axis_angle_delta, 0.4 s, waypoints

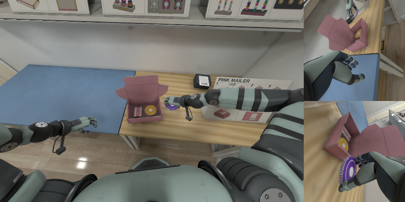R 463 -176 117, 32 -11 -94, 45 89 5, 76, tips 12 -6 105, 17 85 106, 3 81 106, -10 78 102. L 346 298 143, 8 0 -100, -64 77 -5, 30, tips 13 -18 104, 18 -60 105, 4 -60 106, -11 -61 102. Base. Head -6 55. Camera 124 -9 674, 57 -6 -82, -10 -99 0

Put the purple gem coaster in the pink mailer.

right position: 1.0 9.7 -0.8; rotation: -0.12 -0.11 0.99 1.7; gripper: 6.2; thumb: 0.2 4.4 -0.2; index: -0.2 -3.0 0.1; middle: 0.2 -1.7 -0.2; ring: 0.0 0.0 0.0
left position: 0.1 0.0 -0.1; rotation: -0.84 0.53 0.10 0.1; gripper: 3.0; thumb: 0.0 0.0 0.0; index: 0.0 0.0 0.0; middle: 0.0 0.1 -0.1; ring: 0.0 0.0 0.0
base: 0.0 0.0 0.0
